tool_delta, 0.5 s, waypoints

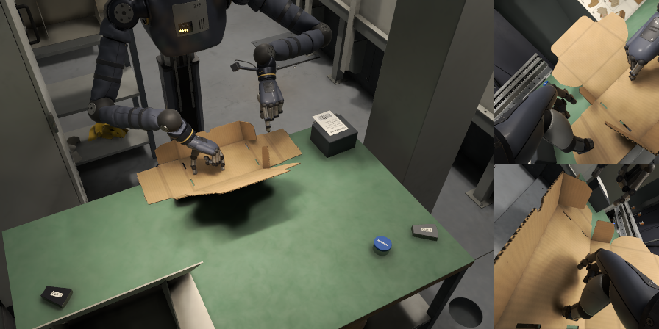R -131 1134 1094, 6 95 -29, 98 -1 17, 53, tips 11 0 124, 13 91 125, 6 44 73, -10 41 65, -21 40 58. L 59 1034 1217, 2 98 -19, -16 19 97, 51, tips 17 -2 124, 15 -92 125, 6 -43 74, -10 -40 66, -22 -39 59. Base. Camera 1150, 0 71 70, 100 0 0

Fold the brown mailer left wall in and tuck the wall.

R503497517501502500497t504503501i502499501m500500499r500500499l500500500 L422530505515497466506t498503500i500496500m500500499r500501500l500500500 B500500500
